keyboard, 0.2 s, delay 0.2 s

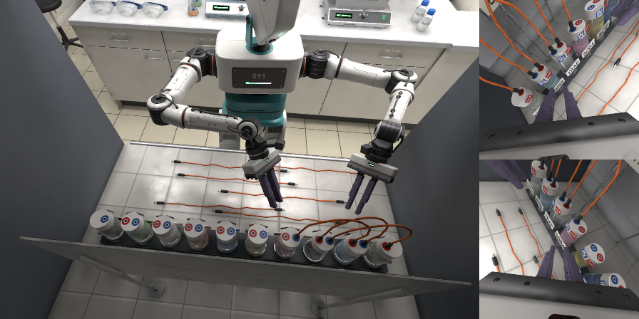R 125 752 335, 35 73 -58, -66 -25 -71, 21. L 376 752 312, -28 71 -64, -67 33 66, 21. Base. Camera 907, 1 83 55, 100 -1 0

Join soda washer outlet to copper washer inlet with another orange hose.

R> a18 f11 w13 i4 q4 j5 L> f12 w11 i4 e5 l5
